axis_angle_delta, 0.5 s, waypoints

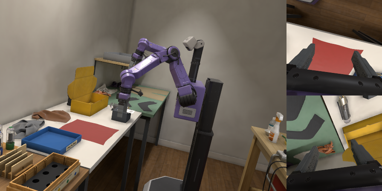R 522 -135 356, 28 -8 -96, 25 97 -1, 81. L 429 422 149, 0 0 -100, 0 100 0, 94. Base. Camera 158 1666 554, 13 -97 -22, -97 -17 17

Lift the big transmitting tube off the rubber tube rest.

right position: 0.4 0.7 -1.2; rotation: 0.32 0.43 0.85 3.2
left position: 0.0 0.0 0.0
